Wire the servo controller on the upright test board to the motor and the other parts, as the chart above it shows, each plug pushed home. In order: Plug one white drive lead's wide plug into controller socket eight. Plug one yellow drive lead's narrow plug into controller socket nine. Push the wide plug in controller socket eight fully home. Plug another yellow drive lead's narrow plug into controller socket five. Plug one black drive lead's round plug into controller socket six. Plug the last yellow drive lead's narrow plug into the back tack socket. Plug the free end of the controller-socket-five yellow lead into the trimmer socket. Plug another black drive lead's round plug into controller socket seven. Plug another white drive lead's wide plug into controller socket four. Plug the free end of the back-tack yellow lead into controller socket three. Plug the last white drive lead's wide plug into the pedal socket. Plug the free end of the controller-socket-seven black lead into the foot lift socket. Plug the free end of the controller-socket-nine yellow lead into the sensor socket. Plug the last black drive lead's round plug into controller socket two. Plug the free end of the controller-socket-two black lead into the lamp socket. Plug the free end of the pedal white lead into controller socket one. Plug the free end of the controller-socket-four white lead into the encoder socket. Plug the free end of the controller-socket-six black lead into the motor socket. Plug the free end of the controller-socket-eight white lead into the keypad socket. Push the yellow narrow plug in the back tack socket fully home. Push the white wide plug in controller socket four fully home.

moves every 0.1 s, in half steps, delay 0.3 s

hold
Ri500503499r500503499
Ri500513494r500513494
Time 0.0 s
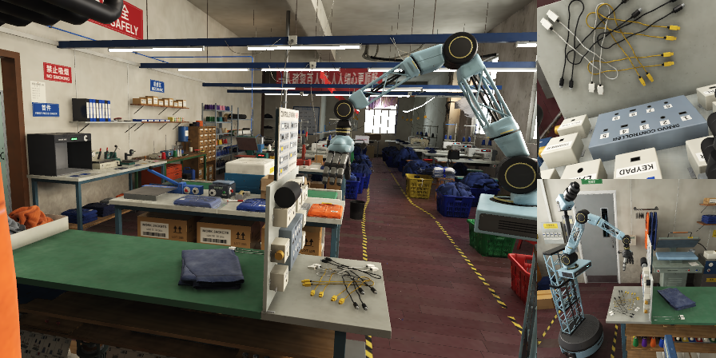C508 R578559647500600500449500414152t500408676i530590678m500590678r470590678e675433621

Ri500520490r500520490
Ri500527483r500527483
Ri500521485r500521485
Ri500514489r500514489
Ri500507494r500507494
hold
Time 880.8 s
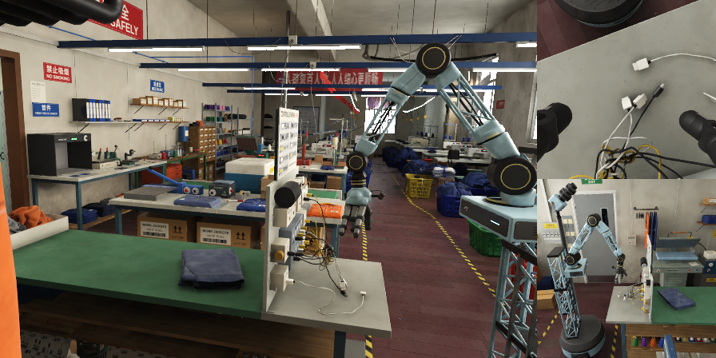C508 R600614629508600495434502425097t500438676i530625657m500558678r470625657e648444616

R505574476517542510500t500508500m500488500e437546427
R505572476519540509500t500509500m500488500e437554416
R504572474520540506500t500509500m500488500e436562399
R501572473519540505500t500510500m500489500e436572384
R500574474519540505500t500511500m500489500e441582375
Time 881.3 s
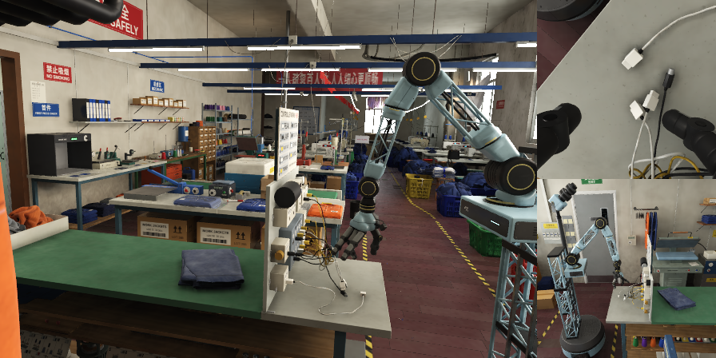C508 R601635622500600510408504460071t500447676i530625657m500541678r470625657e631456598

R501574478519538503500t500512500m500490500e450586380
R503570481516530502500t500512500m500496500e460586399
R503562486513522501500t500512500m500497500e468576427
R501552493t500505500e473560459
R499540498t500506498i500497503m500487497r500498502e479542483
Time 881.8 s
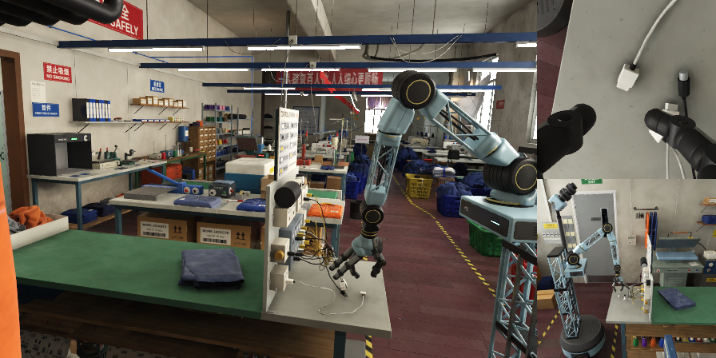C508 R602655617503597525400505495041t500462676i530625657m500526678r470625657e617477571

R500528500500500500500t500502500i500500501m500499500r500500499
R500516500t500504500
Rt500503501i500501499r500501499
Rt500504499i500499500m500494498r500502498
Rt500500501i500501499m500501500r500504496
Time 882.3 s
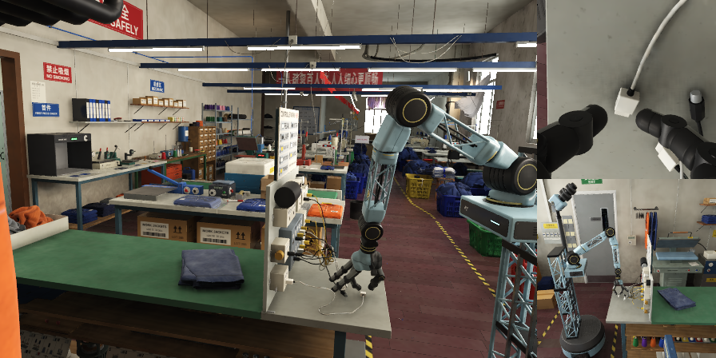C508 R602665616505596528400505500028t500470675i530624658m500522677r470622660e612487565

R500500500t500501500i500503497m500502501r500505496
R500502500498500501500i500503497
R501504502491500500500i500505496r500504496
R500508504485500500500r500501499
R499510507482500499500i500504497
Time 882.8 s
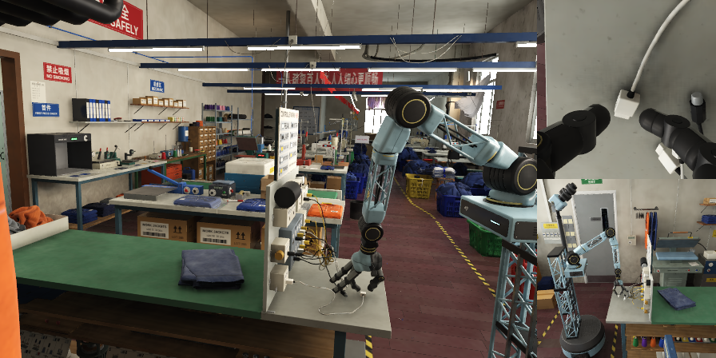C508 R602665616505596527400505500028t500473676i530621660m500524678r470624658e612487566

R500508504485500500500i500501499
R499508503489500500500
R501510502
R500510500
R499508498
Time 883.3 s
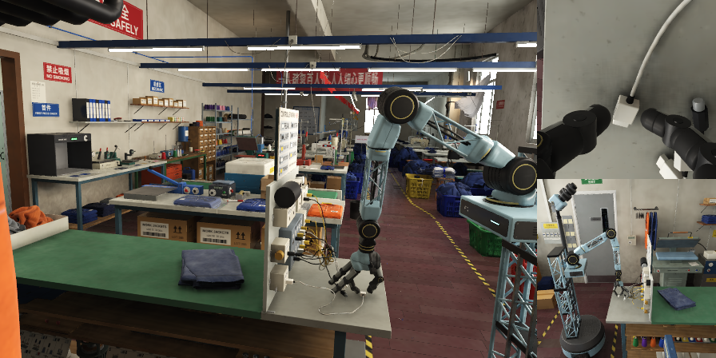C508 R602667616505599516400505499028t500473676i530624658m500524678r470625657e610485586

R500506500
R501506502
R500506500
R500506500
R500506500m500501500
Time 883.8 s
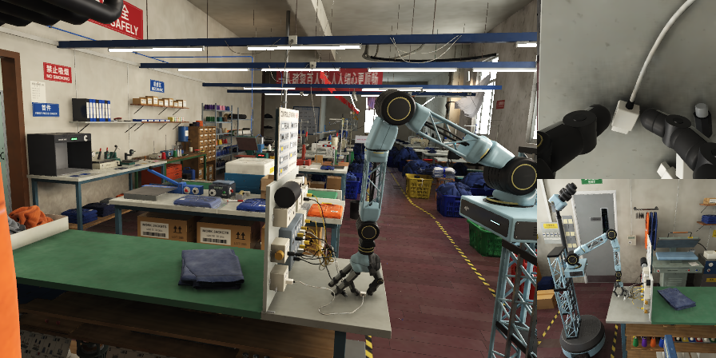C508 R602669616505599515400505499028t500473676i530623659m500524678r470625657e609487588

R500500500
Rm500502501
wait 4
R502506499
R502512499t500502500m500499500
R502512499t500505500m500496501
Rm500497501
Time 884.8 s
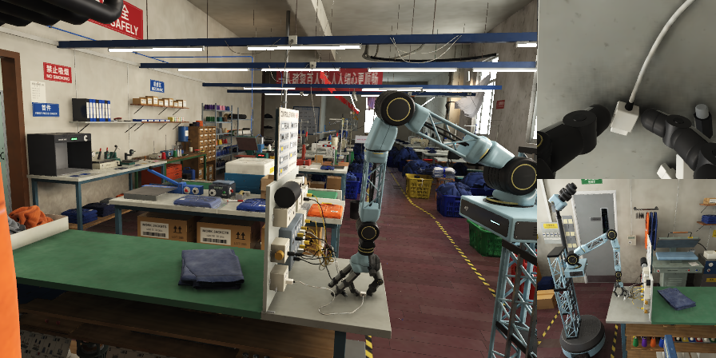C508 R602670616505599515400505499028t500473676i530623659m500524678r470625657e609487588

Rt500505500
Rt500505500m500497501
Rt500501500m500501501
Rt500507497i500500499m500489497r500497503
Rt500515494i500497503m500477491r500493506
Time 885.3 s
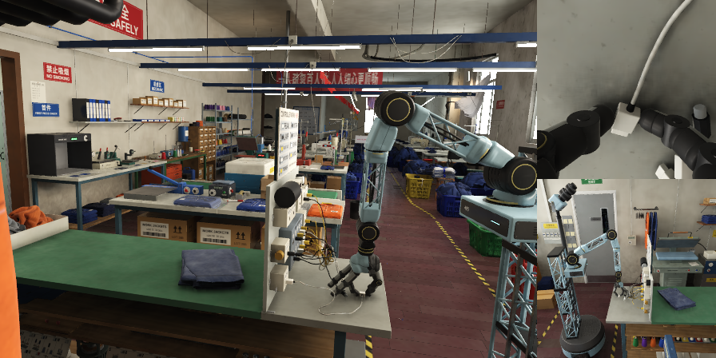C508 R601670616504599515400504499022t500477676i530623659m500522677r470625657e609488588

Rt500522490i500494505m500468485r500493506
Ri500493506m500470486r500492506
R500506500i500492506r500492506
R500496500i500493505m500471487r500492506
R500486500t500520492i500496503r500492505
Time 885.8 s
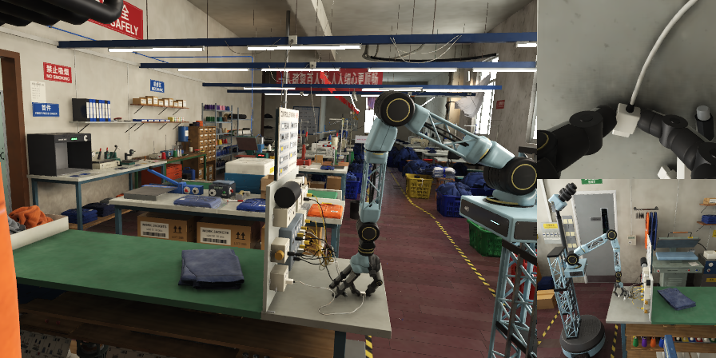C508 R602670616505599515400505499017t500479675i530618663m500519676r470618662e609488588

R500472500t500518493i500499501m500474489r500492505
R500464500t500512496i500499500m500481494r500492505
R500460500t500507498i500499501m500488497r500492505
R502460499i500498501m500487496
R500472500t500508497i500497502r500497501
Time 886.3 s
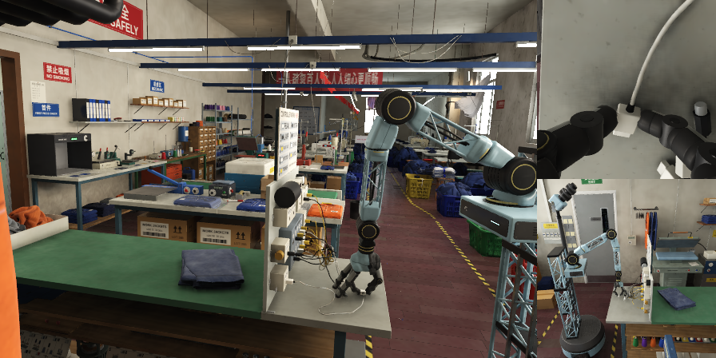C508 R602667616505599515400505499016t500480675i530608670m500520676r470607670e610485588

Ri500498501
hold
Ri500499500r500497501
R500498500500498500500i500498501r500496502
R500488500503490501500i500497502r500496502
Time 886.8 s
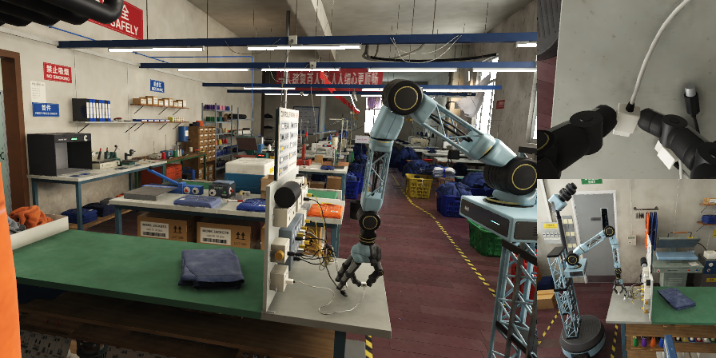C508 R602660616505599515400505499018t500479675i530604672m500520677r470599675e614478587

R500474500505478502500i500496502
R499452498506462504500i500498501
R497436499508446508500
R492424501508438509500t500509497i500499500m500485494
R485422500508434508500t500512496m500482493
